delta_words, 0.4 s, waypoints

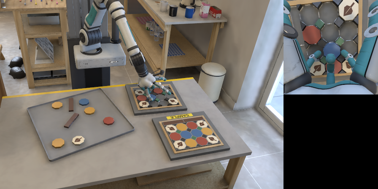R 120 921 1314, 40 91 6, -66 33 -68, 104, tips 0 -119 127, 111 -36 130, 26 32 148, 12 -17 93, -38 -11 148. Base. Camera 969, 4 58 82, 100 -6 0

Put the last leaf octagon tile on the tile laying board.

R up 7 near 1 close 1t500500500i500500500m499500499r500500500l499499499 B500500500
